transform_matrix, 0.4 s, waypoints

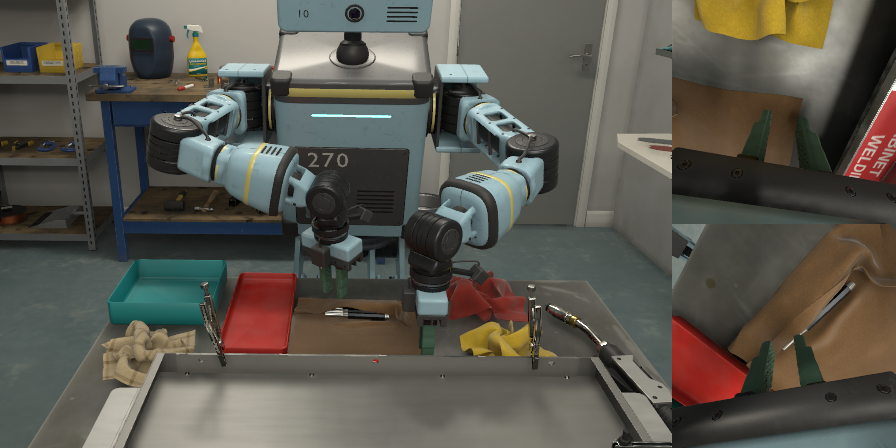R 416 -24 60, -16 6 -98, 58 82 -5, 25. L 597 139 42, 0 0 -100, 100 0 0, 29. Base. Camera 1607 13 659, -93 -3 -36, -3 100 1
right matrix: -0.802 0.575 -0.163 0.416 0.574 0.817 0.057 -0.024 0.166 -0.048 -0.985 0.060; gripper: 0.025
left matrix: 0.000 1.000 -0.004 0.597 1.000 0.000 0.004 0.139 0.004 -0.004 -1.000 0.042; gripper: 0.029
base: 0.000 0.000 0.000

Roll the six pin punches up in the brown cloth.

right matrix: -0.925 0.272 -0.266 0.408 0.273 0.961 0.034 -0.051 0.265 -0.042 -0.963 0.059; gripper: 0.033
left matrix: 0.000 1.000 -0.004 0.597 1.000 0.000 0.005 0.139 0.005 -0.004 -1.000 0.042
